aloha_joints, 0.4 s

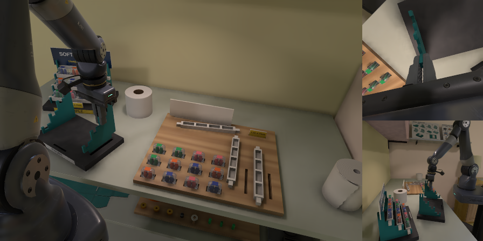R joints -24 29 107 0 43 -154, 392 147 864, 1 0 -100, 3 100 0, 6. Torso joints 463. Base. Camera -40 -365 1320, 72 39 -58, 50 -86 5
[-0.416, 0.506, 1.872, -0.001, 0.757, -2.696, 0.05, 0.463, 0.000, 0.000, 0.000]

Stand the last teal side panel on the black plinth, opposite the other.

[-0.412, 0.532, 1.876, -0.001, 0.727, -2.700, 0.04, 0.463, 0.000, 0.000, 0.000]
